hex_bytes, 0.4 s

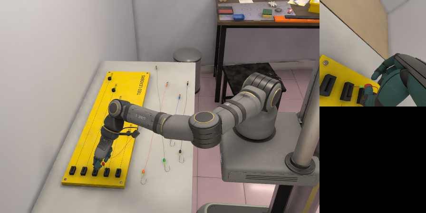R -236 855 748, -18 98 11, -52 0 -86, 8, tips 14 25 90, 15 54 92, 5 36 63. Base. Camera 935, -3 63 78, 100 4 0

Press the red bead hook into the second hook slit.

7E27FE81F7E97F9806FE97FF8447FD8007C3801800800800800800800
